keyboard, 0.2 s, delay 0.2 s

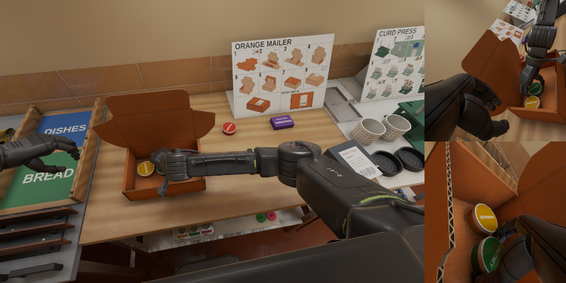R -171 601 321, 0 98 21, -81 -12 57, 60, tips 12 2 105, 20 74 105, 5 75 105, -9 35 49, -19 34 45. L -338 390 222, 12 98 17, -60 21 -77, 24, tips 13 -22 104, 17 -58 105, 4 -58 105, -11 -58 102, -23 -60 92. Base. Head -10 54. Camera 625, 0 81 59, 100 0 0

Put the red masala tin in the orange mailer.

R> d2 r42 s3
